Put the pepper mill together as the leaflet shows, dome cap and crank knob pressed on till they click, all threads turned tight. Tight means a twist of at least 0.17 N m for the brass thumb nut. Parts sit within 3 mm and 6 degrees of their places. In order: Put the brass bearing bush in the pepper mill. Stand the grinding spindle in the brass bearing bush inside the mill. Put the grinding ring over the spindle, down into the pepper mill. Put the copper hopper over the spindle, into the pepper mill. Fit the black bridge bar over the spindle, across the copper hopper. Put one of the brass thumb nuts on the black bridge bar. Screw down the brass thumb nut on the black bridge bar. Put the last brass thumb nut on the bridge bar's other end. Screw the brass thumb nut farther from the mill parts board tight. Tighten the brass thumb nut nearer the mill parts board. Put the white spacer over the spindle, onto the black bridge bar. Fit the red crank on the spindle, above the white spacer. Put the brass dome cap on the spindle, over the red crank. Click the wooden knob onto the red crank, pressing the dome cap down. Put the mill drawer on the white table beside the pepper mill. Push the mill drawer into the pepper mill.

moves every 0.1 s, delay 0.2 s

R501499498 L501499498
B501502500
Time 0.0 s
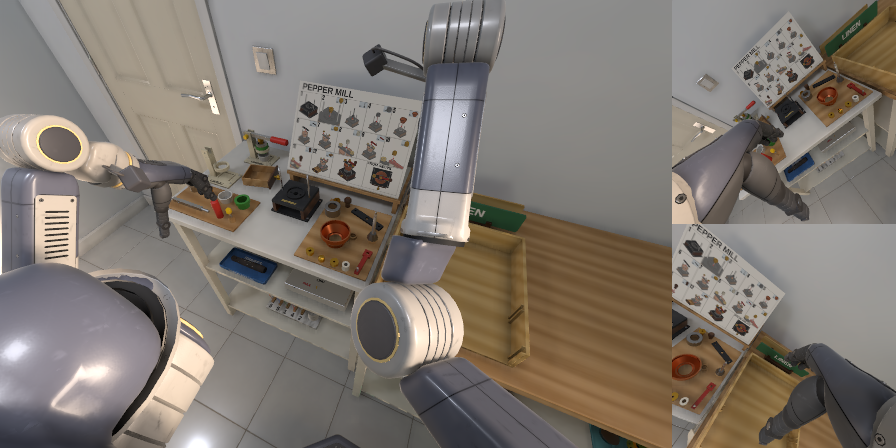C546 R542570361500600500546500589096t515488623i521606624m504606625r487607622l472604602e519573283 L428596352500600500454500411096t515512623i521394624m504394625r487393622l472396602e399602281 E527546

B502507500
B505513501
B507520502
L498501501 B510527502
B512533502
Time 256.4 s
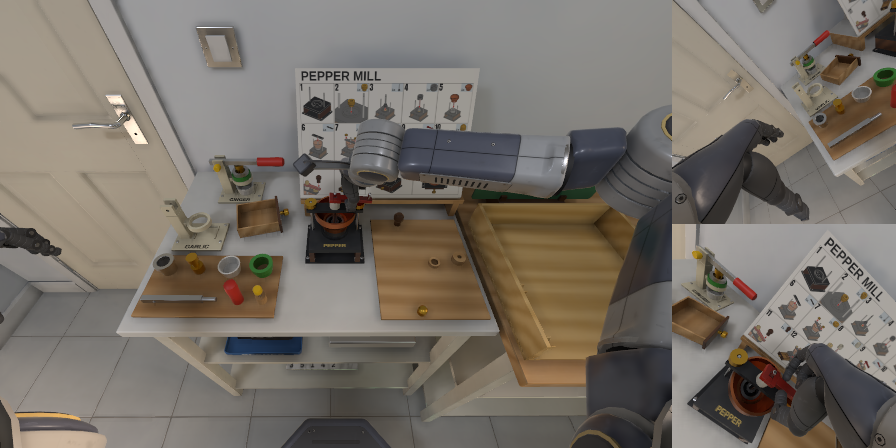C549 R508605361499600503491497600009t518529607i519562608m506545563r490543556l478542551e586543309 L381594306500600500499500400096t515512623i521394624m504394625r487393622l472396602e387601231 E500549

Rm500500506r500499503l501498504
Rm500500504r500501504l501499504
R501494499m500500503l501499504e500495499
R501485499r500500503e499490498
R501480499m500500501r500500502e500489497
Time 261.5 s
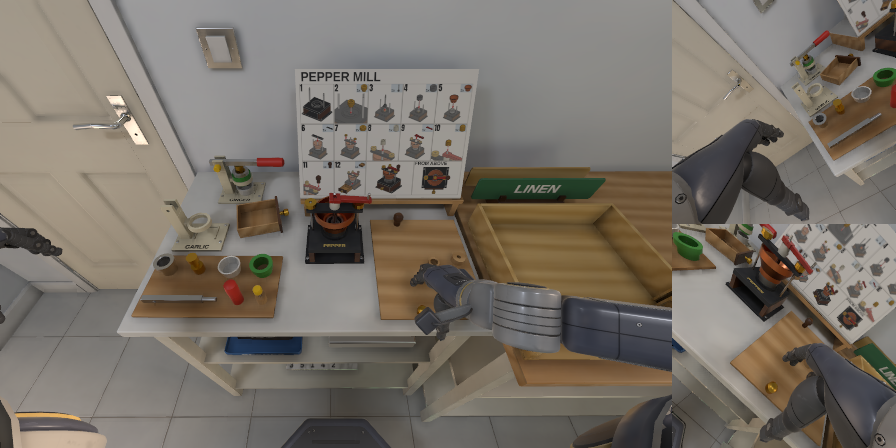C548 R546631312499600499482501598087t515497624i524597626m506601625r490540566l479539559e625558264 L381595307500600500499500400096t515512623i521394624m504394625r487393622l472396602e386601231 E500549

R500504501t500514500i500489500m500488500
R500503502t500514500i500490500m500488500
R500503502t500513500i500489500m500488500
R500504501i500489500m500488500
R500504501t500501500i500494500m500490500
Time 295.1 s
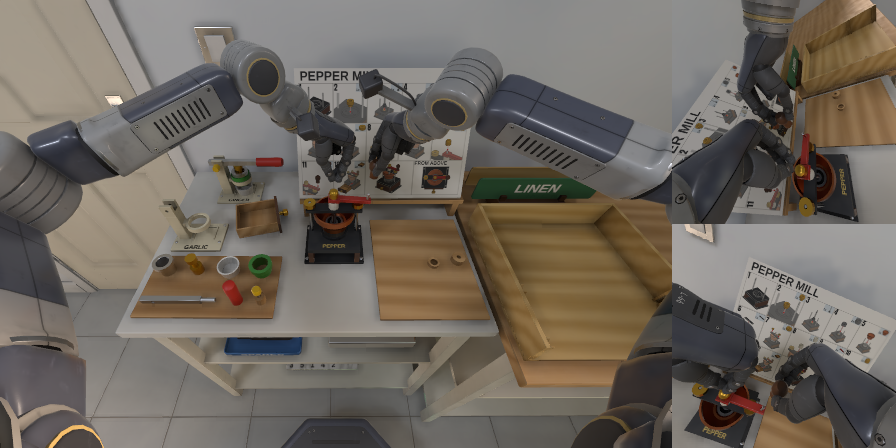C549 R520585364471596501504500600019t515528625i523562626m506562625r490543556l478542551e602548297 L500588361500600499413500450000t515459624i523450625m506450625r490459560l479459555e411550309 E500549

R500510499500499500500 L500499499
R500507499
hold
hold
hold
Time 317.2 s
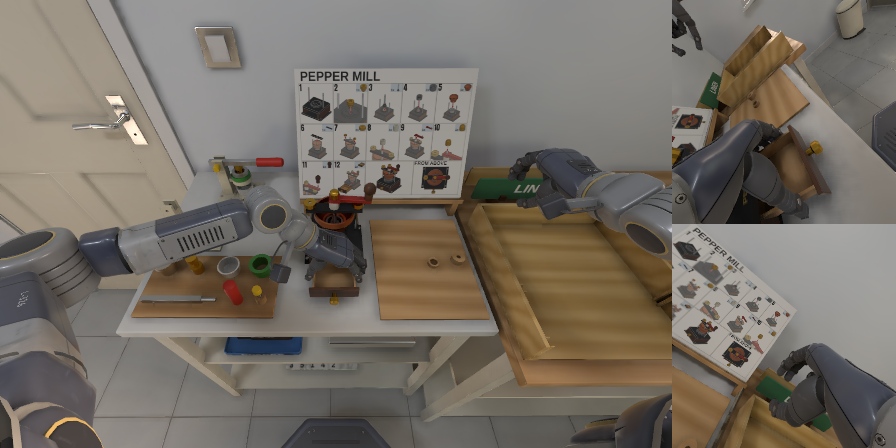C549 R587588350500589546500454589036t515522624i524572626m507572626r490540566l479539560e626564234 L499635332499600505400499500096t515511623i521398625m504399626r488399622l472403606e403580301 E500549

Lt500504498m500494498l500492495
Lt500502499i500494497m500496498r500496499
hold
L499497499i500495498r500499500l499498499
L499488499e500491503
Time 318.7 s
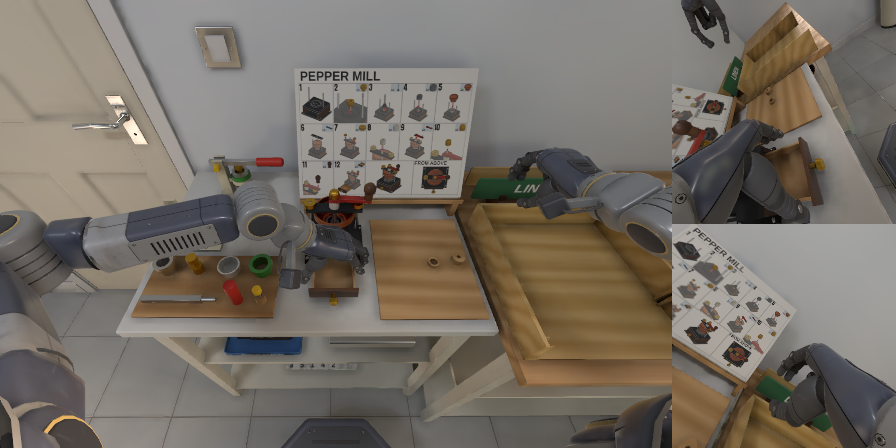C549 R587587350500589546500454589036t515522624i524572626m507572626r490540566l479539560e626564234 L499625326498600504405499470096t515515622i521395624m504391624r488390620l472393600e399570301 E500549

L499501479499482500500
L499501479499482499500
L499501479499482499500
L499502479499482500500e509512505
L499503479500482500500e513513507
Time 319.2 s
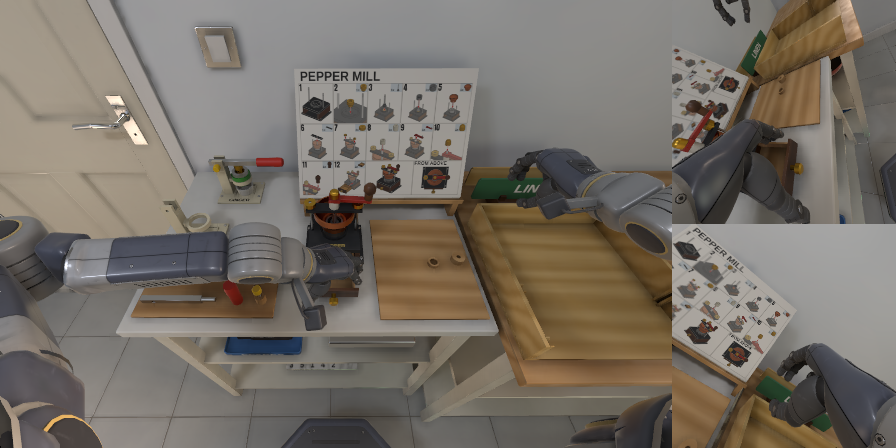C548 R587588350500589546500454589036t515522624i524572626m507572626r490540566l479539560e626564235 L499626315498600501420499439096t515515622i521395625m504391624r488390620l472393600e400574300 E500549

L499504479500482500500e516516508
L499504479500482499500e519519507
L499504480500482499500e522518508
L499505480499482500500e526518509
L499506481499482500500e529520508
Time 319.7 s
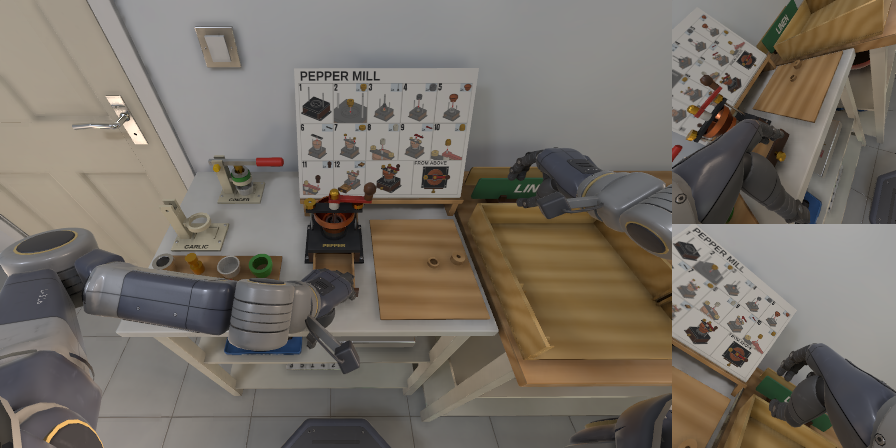C548 R587587350500589546500454589036t515522624i524572626m507572626r490540566l479539560e626564235 L498628304499600501446500416096t515515622i521395625m504391624r488390620l472393600e409583304 E500549

L499507483500483499500e529521504
L499507485500483499500e527520503
L499508488500484500500
L499508493500488500500
L499508496500493500500
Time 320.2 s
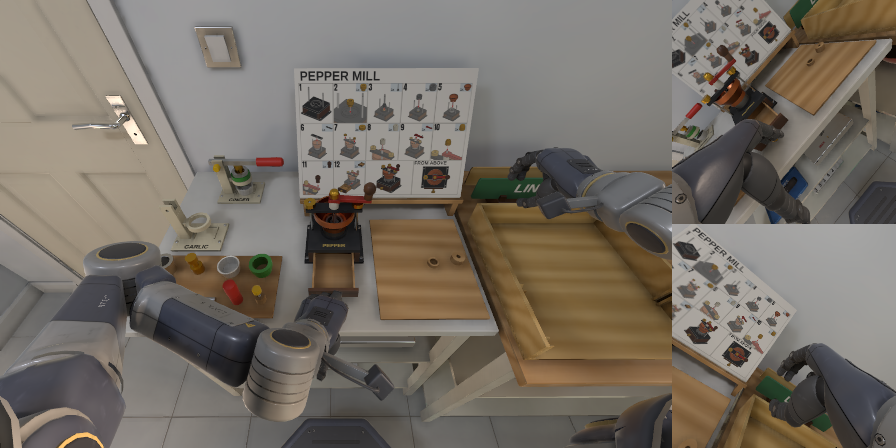C548 R587587350500589546500454589036t515522624i524572626m507572626r490540566l479539560e626564235 L498631296500600500476500403096t515515622i521395625m504391624r488390620l472393600e424594306 E500549

L499511498500497500500
L499512499
L499507499
L499502499
hold
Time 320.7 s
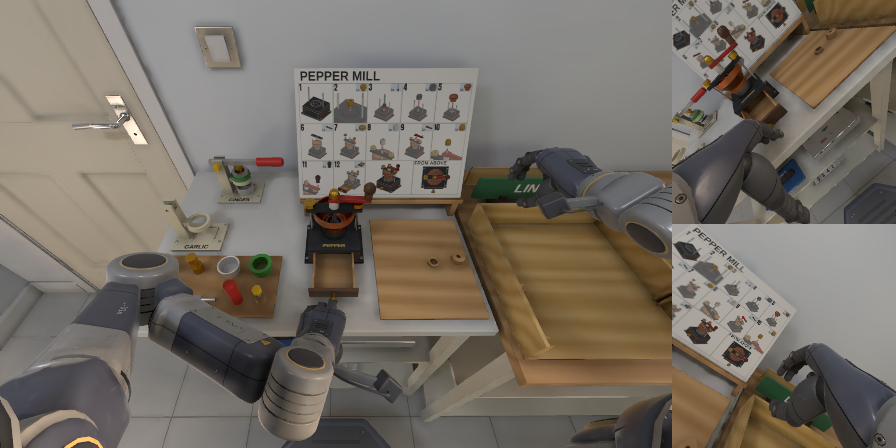C548 R587587350500589546500454589036t515522624i524572626m507572626r490540566l479539560e626564235 L498637295500600500482500402096t515515622i521395625m504391624r488390620l472393600e425597305 E500549

hold
L499499507
L499499516
L499499520e489490501
L499500520e490490501
L499500520e490492500
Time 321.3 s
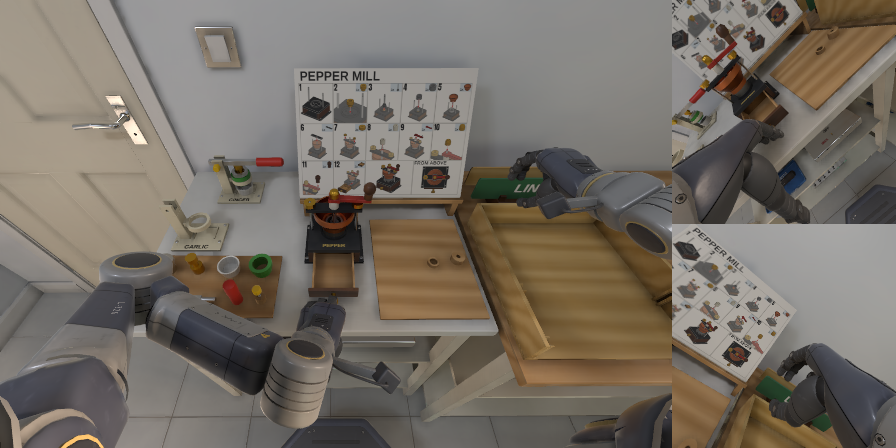C548 R587587350500589546500454589036t515522624i524572626m507572626r490540566l479539560e626564235 L498637300500600500482500402096t515515622i521395625m504391624r488390620l472393600e422595305 E500549

L499500521i500496498
L499501524m499488499
L498502526m499479498
L497503527m498470497
R499501503 L497504529m498464496r499492497
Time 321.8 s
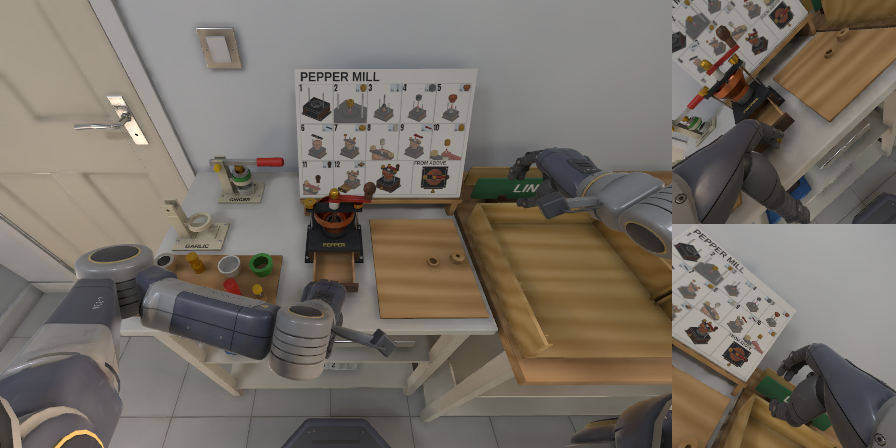C548 R587587351500588547500453588036t515522624i524572626m507572626r490540566l479539560e626564236 L499636310501600500481500402095t515515622i521395625m505415625r488395622l472393600e418592306 E500549

L497505524m497459495r498490496
Lm497454493r498489496
Lm497450490r498489496
Lm496448486r499491497
Lm496451484r500498500
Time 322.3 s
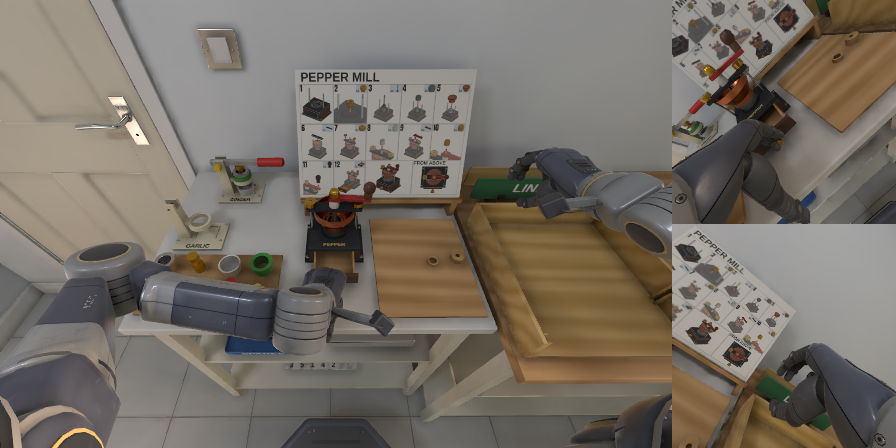C548 R587587351500588547500453588036t515522624i524572626m507572626r490540566l479539560e626564237 L499635316501600502481502402096t515515622i521395625m505411625r487391620l472393600e417591307 E500549

Lm499492496r501503502
Lm501501500r501505502
L499499503m501504502
L499500505m501507503
L499500505m501508503e499495502
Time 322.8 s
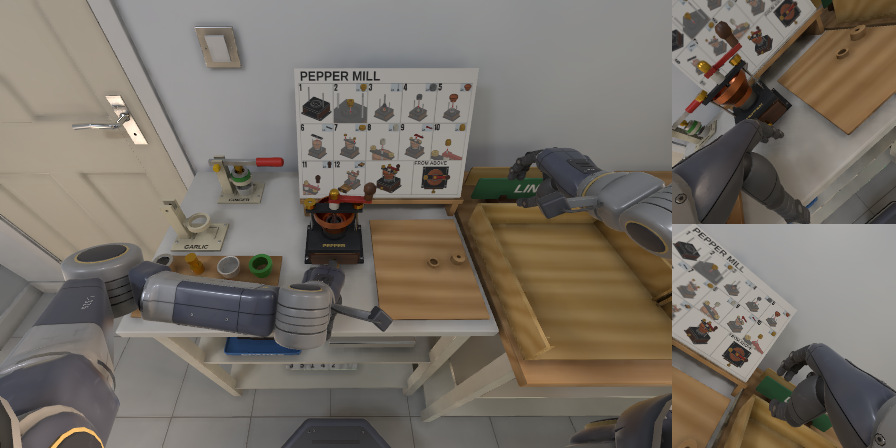C548 R587587350500589546500454589036t515522624i524572626m507572626r490540566l479539560e626564235 L498636317501600501482501402096t515515621i521395625m503375619r487389620l472393600e416591305 E500549

L499499504m501507502
L500500504m500505501
L499500504m500504501
L499500504m500502501
L499500504
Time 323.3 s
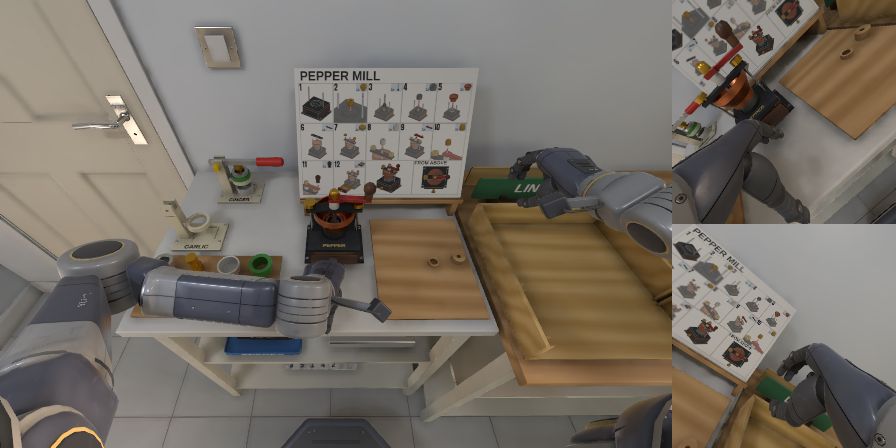C548 R587587350500589546500454589036t515522624i524572626m507572626r490540566l479539560e626564235 L499636319500600500482500402096t515515622i521395625m504389623r488390620l472393600e415589305 E500549

L499501503
Lm499497499
Lm499495499
hold
L499501499m499493498
L499498493m499492498
L498494485
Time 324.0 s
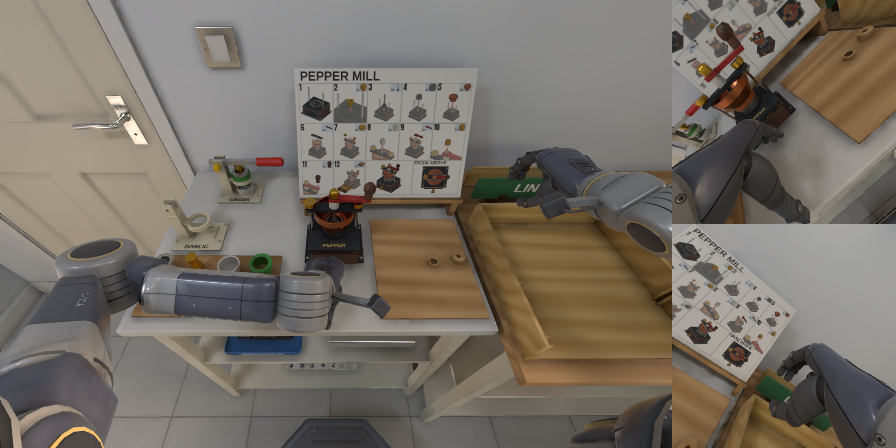C548 R587587350500589546500454589036t515522624i524572626m507572626r490540566l479539560e626564235 L499636321501600501482501402096t515515622i521395625m504395625r488390620l472393600e415589305 E500549

L495490482m500497499
L491486484499501500500m500502501
L482477488m500503501e484488497
L473469491500502500500e474482492
L467466493500502500500e467482486
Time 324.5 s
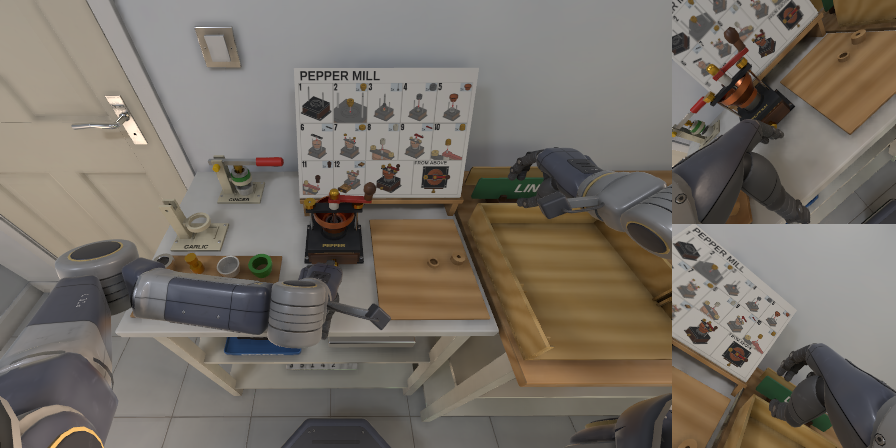C548 R587587350500589546500454589036t515522624i524572626m507572626r490540566l479539560e626564234 L496631314501600499481500402096t515515622i521395625m504388623r488390620l472393600e412587304 E500549

L464465494500502500500e464483480
L464464496500502500500e463482476
L464464497500502500500
L463465497500502501500
L463466498499502501500
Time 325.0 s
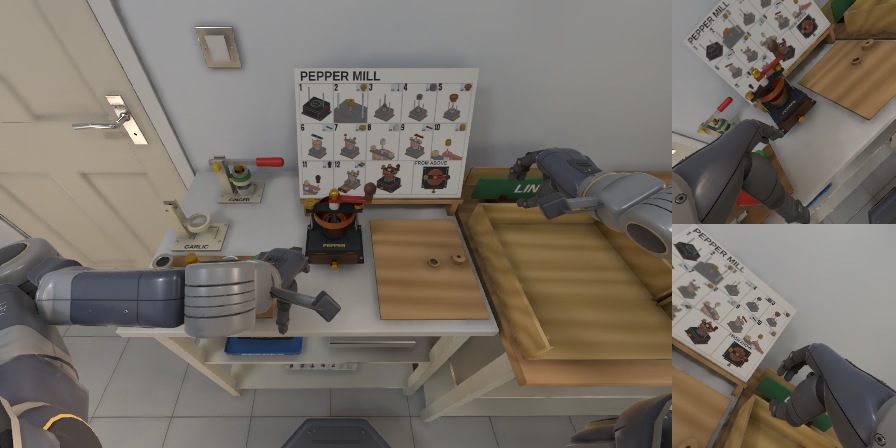C548 R587587350500589546500454589036t515522624i524572626m507572626r490540566l479539560e627564234 L477611311501600500478500402096t515515622i521395625m504390624r488390620l472393600e393578292 E500549

L465470498499502500500
L469476498
L477486499500501500500e486500471
L486495500500501500500
L494499500500501500500
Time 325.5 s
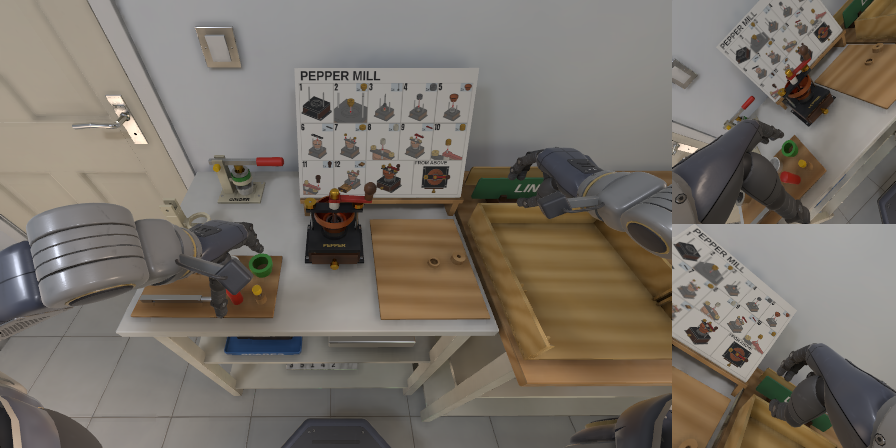C548 R587587350500589546500454589036t515522624i524572626m507572626r490540566l479539560e627564235 L459596311501600500475500403096t515515622i521395625m504390624r488390620l472393600e380575273 E500549

L498500499
hold
hold
hold
hold
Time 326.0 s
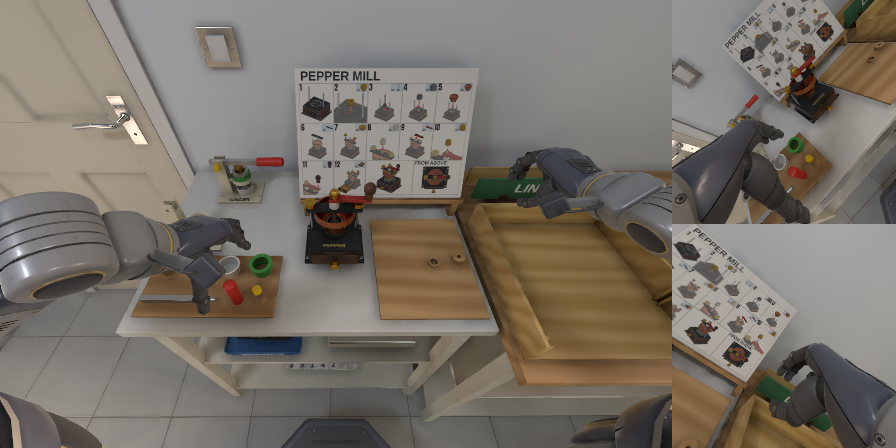C548 R587587350500589546500454589036t515522624i524572626m507572626r490540566l479539560e627564235 L457595311501600500474500404096t515515622i521395625m504390624r488390620l472393600e379576270 E500549

hold
hold
hold
hold
hold
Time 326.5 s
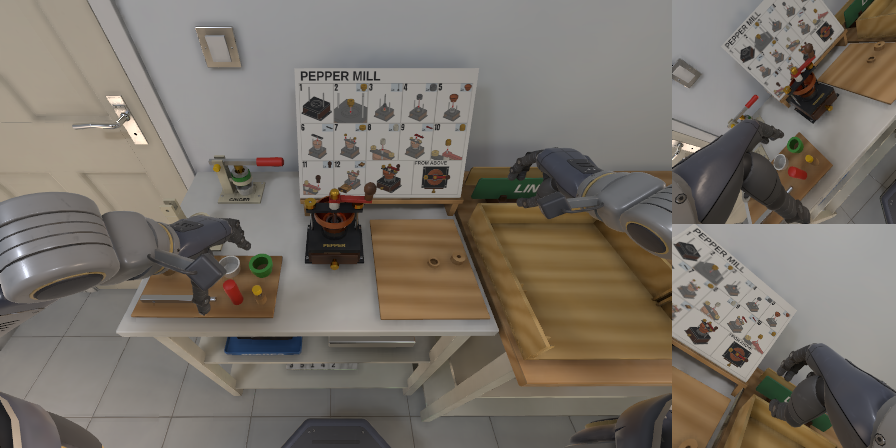C548 R587587350500589546500454589036t515522624i524572626m507572626r490540566l479539560e627564235 L457595311501600500474500404096t515515622i521395625m504390624r488390620l472393600e379576270 E500549

done
